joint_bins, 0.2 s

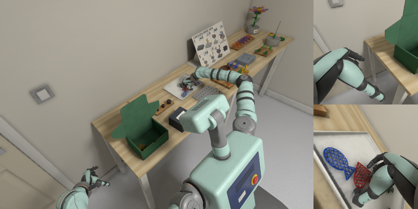R joints 108 88 -93 78 124 -50 4, 682 -410 808, 0 0 -100, 95 31 0, 39, tips 13 4 96, 13 75 97, 5 36 62. L joints -33 85 81 108 148 -83 47, 441 413 974, 0 -57 -82, -100 0 0, 61, tips 13 11 103, 13 -89 104, 5 -37 63. Torso joints 69. Base. Camera 15 403 1698, 56 -43 -71, -67 -74 -8

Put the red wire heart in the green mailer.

128 128 128 129 127 129 128 99 128 131 126 128 126 126 128 128 128 128 128 128 128 128 128 128 192 128 128 128 128 128 128 128 128 128 128 128 128 128
